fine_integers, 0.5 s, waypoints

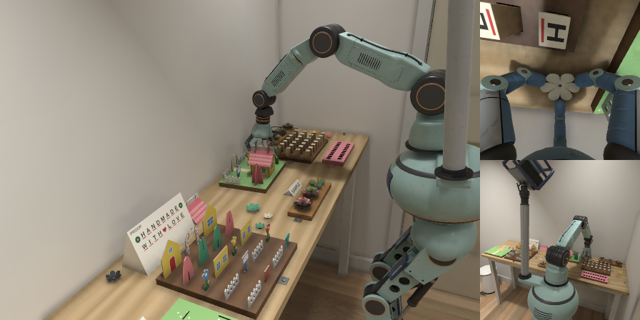R 606 -101 6, 9 0 -100, 38 93 4, 46, tips 0 -31 133, 27 16 133, -27 15 133. Base. Camera -3 1241 616, 43 -81 -39, -89 -45 -5
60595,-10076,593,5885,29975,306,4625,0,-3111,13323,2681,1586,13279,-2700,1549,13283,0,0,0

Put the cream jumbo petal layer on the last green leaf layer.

60612,-10058,399,5883,29961,310,2547,0,-2511,13205,2256,1310,13171,-2165,1252,13175,1,-39,1
